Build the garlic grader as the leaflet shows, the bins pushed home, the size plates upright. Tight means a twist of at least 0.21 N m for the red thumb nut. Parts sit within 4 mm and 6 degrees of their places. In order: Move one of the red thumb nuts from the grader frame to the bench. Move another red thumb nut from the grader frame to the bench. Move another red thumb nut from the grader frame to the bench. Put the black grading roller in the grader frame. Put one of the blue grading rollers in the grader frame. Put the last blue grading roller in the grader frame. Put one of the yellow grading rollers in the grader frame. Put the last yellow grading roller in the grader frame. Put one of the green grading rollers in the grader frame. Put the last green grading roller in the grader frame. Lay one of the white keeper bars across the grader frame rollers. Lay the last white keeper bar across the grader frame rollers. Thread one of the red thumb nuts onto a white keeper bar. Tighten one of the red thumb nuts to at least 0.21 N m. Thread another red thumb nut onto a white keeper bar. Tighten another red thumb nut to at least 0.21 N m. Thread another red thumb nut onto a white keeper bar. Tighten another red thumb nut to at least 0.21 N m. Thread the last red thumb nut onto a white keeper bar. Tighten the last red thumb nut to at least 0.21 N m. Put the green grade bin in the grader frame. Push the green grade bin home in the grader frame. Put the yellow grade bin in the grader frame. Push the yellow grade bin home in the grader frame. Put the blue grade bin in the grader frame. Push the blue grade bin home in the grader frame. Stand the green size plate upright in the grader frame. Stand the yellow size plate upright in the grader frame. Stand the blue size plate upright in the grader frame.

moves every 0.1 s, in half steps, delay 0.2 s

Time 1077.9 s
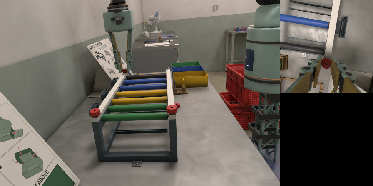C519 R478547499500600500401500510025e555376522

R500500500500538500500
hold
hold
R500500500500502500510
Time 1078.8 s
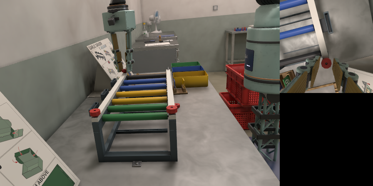C519 R479547499500600500412500547036e555376522

R500476500
R502464499
R500460500
R500466500
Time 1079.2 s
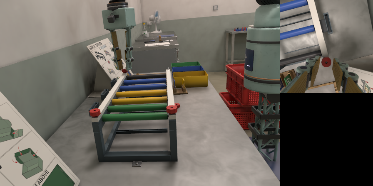C519 R479544499500600500412500547036e557374522

R500476500
R500488500
hold
hold
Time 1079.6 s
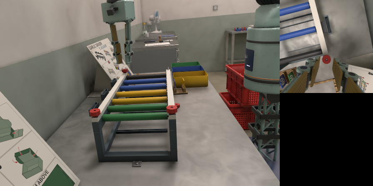C519 R479537498500600500412500547036e560370523

hold
hold
B495500500
B486500500
R502498499 B474500500
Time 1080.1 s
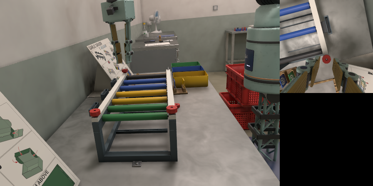C519 R479537499500600500412500547036e560370523

B464500500
B454500500
B447500500
B441500500
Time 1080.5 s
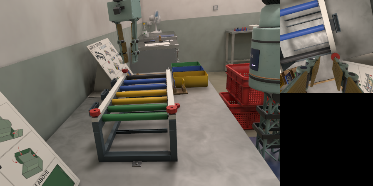C519 R488537497500600500412500547036e569371522

B438500500
B436500500
B436500500
B439500500
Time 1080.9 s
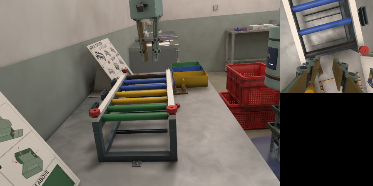C519 R512537495500600500412500547036e593370520

B443500500
B450500501
B458500501
B467500500
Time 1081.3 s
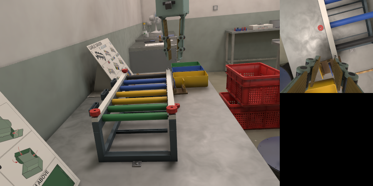C519 R538537492500600500412500547036e619370517

B477500500
B488500500
hold
hold
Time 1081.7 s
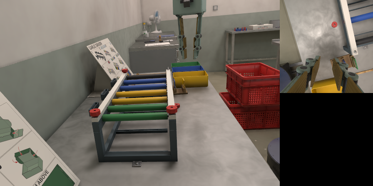C519 R553537490499600500412499547036e634370515

hold
hold
R499500498500498500500
R495498493502486499500
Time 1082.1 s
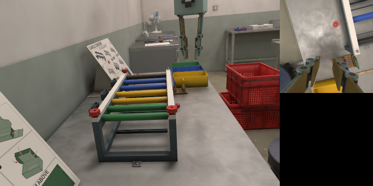C519 R554537490500600500412500547036e635370515

R493494486502470499500
R487498475504452499500
R484504470506440498500
R481510465507434500500
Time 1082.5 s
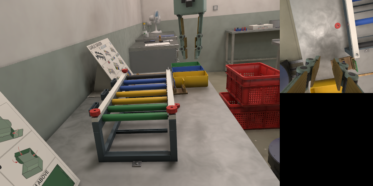C519 R553536489500600500407500537036e635371514

R482510466506432501503
R482510466506430501500
R480512468507430503500
R479514466505432504500
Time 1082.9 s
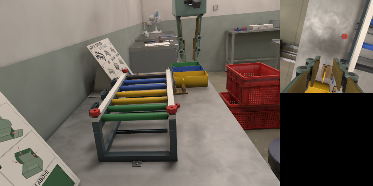C519 R549538482500600505400500491036e633375508

R482512464503432505500
R481512465505432507500
R481512465505430507500
R481514465502430506500
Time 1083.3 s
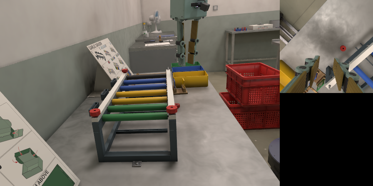C519 R545540475495600508418500443039e632379502

R480514468502432506500
R480518468502432506500
R482524466500436507500
R482554478499456506500
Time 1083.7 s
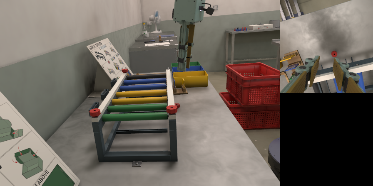C519 R541543467488599506457500410039e632381498

R482584491498480504500
R482600498499494503500
R484590501
R491564501
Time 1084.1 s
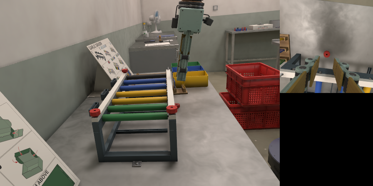C519 R537554462484599502489501401039e628388495

R494544502
R497520502
R498508501
R500500500498500501500
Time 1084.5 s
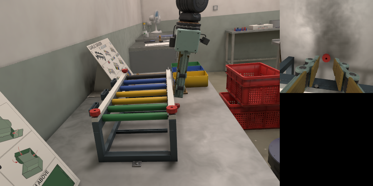C519 R534569463484599503489501401039e622399493

hold
hold
R498516501
R496530501500498500500
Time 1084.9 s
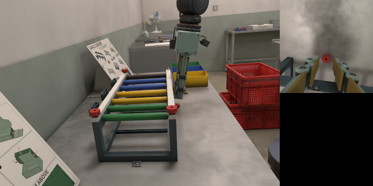C519 R534570463483598502489500401039e621399493

R493540500
R493538500500498500500
R494532502
R496526501
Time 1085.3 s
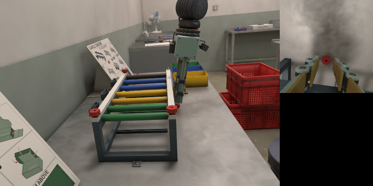C519 R533575463483599502490500400039e619403493

R498514501
R498510501
hold
hold
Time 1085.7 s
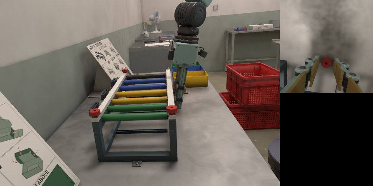C519 R533580463483599502491500400039e617408492

R500498500500500500461
R500500500
hold
hold
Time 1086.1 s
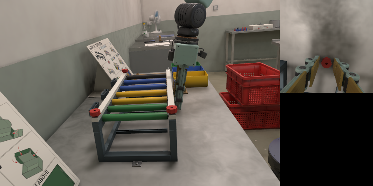C519 R532581463483599502491500400038e617408492

hold
hold
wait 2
R504476499
R509450499
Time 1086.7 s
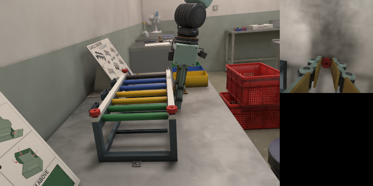C519 R532581463483599502491500400026e617408492

R516418499
R518402497
R519390499
R517388500501498497500
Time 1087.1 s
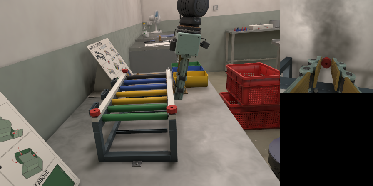C519 R535569463482598501491499400026e621400493

R514400503501488497500
R507418507501476497500
R499448513501460497500
R494474516501446497500
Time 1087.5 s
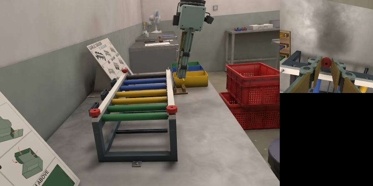C519 R538547463482598500497500400026e631384497

R492490520501440497500
R495490521500440500500
R495490521500442500500
R494492519500442500500
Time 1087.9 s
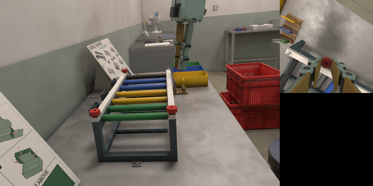C519 R537541467484599494535500406026e632379503

R494494519499440498500
R495494521499438498500
R496494522500436500500
R495494521500434500500
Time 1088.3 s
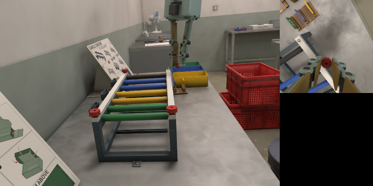C519 R536539471488599488572500430026e630378509

R494494523500434500500
R494494523499432498500
R494496523499430498500
R493496525500432500500
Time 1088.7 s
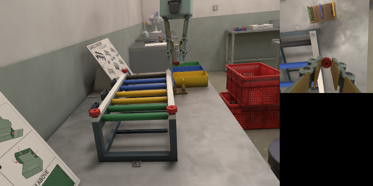C519 R535538476495599484596500472026e628380514

R494496523500432500500
R494496523500432500500
R493496525500430500500
R494498523500430500500
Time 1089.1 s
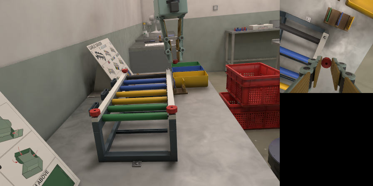C519 R534537481504599483597500523026e623383518

R496498522500432500500
R494498523501432502500
R494500523501432502500
R494504523502432499500
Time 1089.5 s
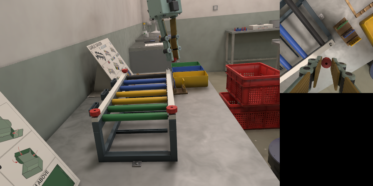C519 R532536486511598487573501568026e620388519

R494508523502432499500
R493512522503438501500
R495514518501446502500
R496518512501460502500
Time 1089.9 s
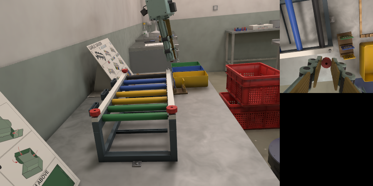C519 R531537491516598494532501595026e617393519

R498522508500474500500
R499516503500488500500
hold
R500502500501500502500
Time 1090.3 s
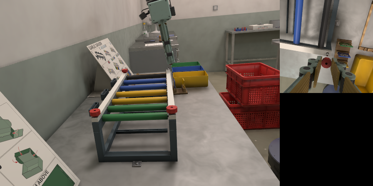C519 R531541493517599498506501600026e615396518

hold
hold
hold
hold
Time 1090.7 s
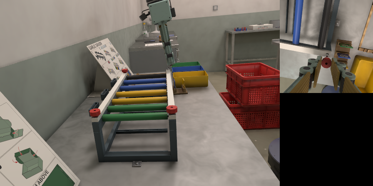C519 R530542493516599499505500600026e615397518

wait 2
R496500501
R491500501
R490500500
R490502500
R493504500
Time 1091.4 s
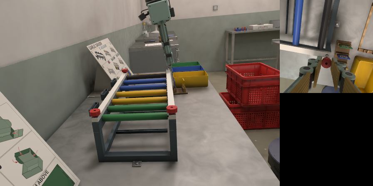C519 R529542493516599499505500600026e614397518

R494506502
R496506501
R497506499
R500508500
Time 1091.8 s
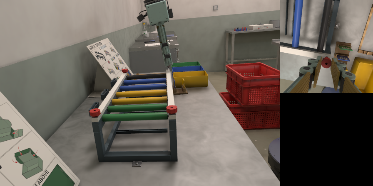C519 R528542493517599499505500600026e613399518

R500508500
R500508500
R500510500
R500510500
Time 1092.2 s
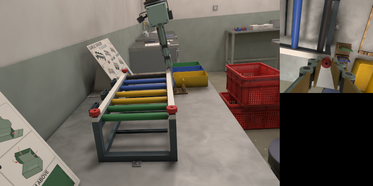C519 R528544493516599499505500600026e613400518

R500508500
hold
R500500500
hold
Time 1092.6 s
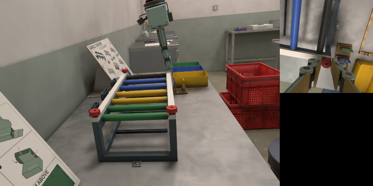C519 R528546493516599499505500600026e612401518

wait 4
R500500500500500500510
R500500500500500500508
hold
hold
hold
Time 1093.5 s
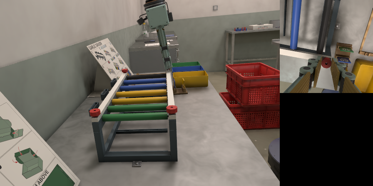C519 R528546493516599499505500600028e612401517

R500500500501500504500
R501502502501500512500
R503500501500500517500
R504498499499500520500
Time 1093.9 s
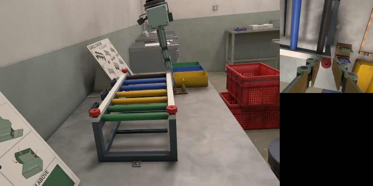C519 R528546493516599499505500600034e612401517

R503500498501500519500
R502500499502500513500
R500500500502500506500
hold
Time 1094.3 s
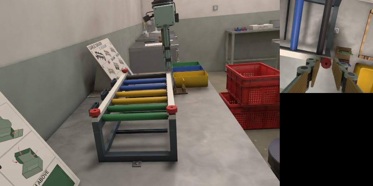C519 R528546493503600499505501600034e618392517

hold
hold
R500502500500500500480
hold
R500500500
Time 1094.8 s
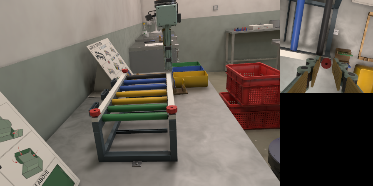C519 R528546493500600500505500600034e619390517

hold
R500500500500516500500
R500500500500546500500
R500500500500570500500
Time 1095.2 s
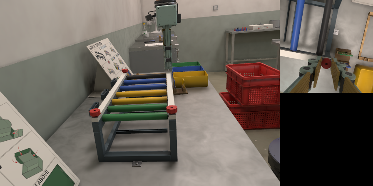C519 R528546493500600500505500600026e619390517

R500500500500580500500
R500500500500582500500
R500500500500584500500
R500500500500584500500
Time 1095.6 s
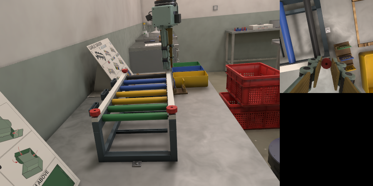C519 R528546493500600500548500588026e619390517

R500500500500584500500
R500500500500582500500
R500500500500582500500
R500500500500584500500
